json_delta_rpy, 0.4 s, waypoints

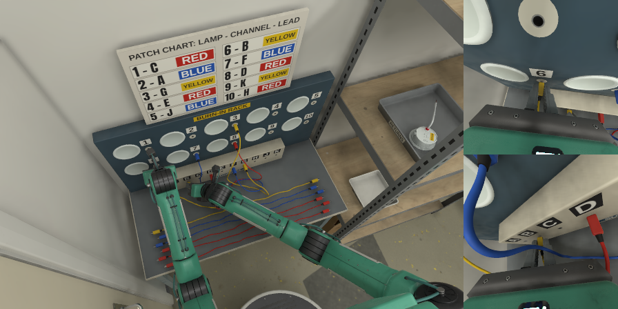R 737 203 841, 63 44 -64, 0 -82 -57, 11. L 786 307 963, 63 11 -77, 0 -99 -14, 11. Base. Camera 211 210 2031, 45 -16 -88, -32 -95 1

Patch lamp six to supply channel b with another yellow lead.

{"right": {"position": {"x": 11.7, "y": -0.7, "z": 0.9}, "rotation": {"roll": 0.1, "pitch": -0.5, "yaw": -0.2}, "grip": 0.00}, "left": {"position": {"x": 10.7, "y": -0.3, "z": -0.2}, "rotation": {"roll": -0.1, "pitch": -0.4, "yaw": -0.1}, "grip": 0.00}, "base": {"forward": -0.2, "left": 0.0, "turn_left": 0.0}}
